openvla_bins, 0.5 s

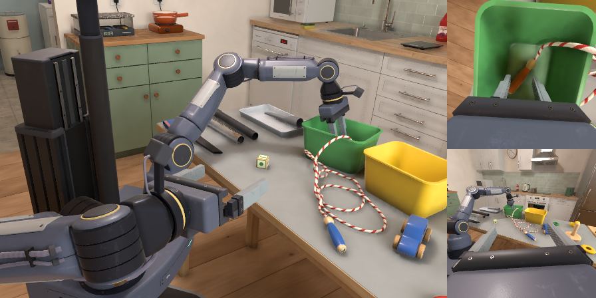R 7 47 601, 60 -26 76, 80 14 -58, 110. L 379 -40 1275, 25 92 31, -66 40 -64, 46. Base. Camera 573, 2 -91 -42

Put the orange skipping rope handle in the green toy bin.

128 128 128 128 128 128 255 117 58 93 131 128 126 107 128 128 128
